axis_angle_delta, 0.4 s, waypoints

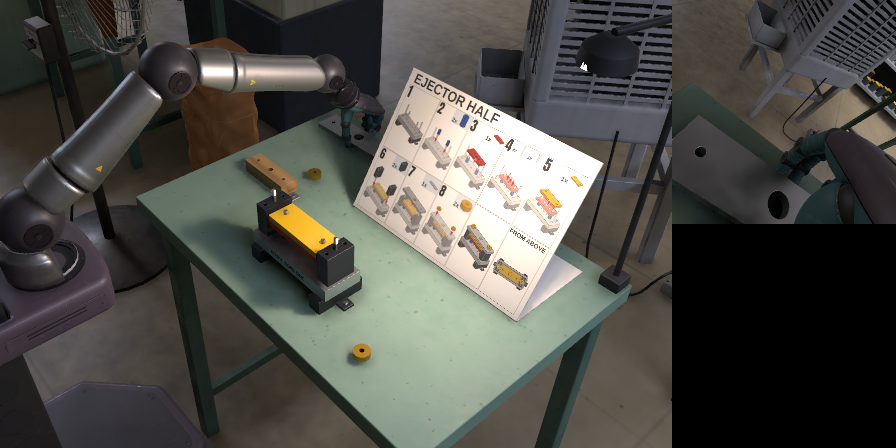R 793 -44 15, 1 0 -100, 100 3 1, 52, tips 15 12 124, 24 79 125, 6 78 125, -10 40 59, -21 40 53. Base. Camera -164 -1069 918, 50 58 -64, 76 -65 0

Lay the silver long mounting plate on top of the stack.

position: -1.7 0.3 3.7; rotation: -0.45 -0.75 -0.48 1.1; gripper: 3.7; thumb: 0.3 3.5 -0.8; index: -0.2 -1.9 -0.4; middle: 0.0 -1.7 -0.5; ring: 0.0 0.1 -0.2; little: 0.0 0.1 -0.2
base: 0.0 0.0 0.0
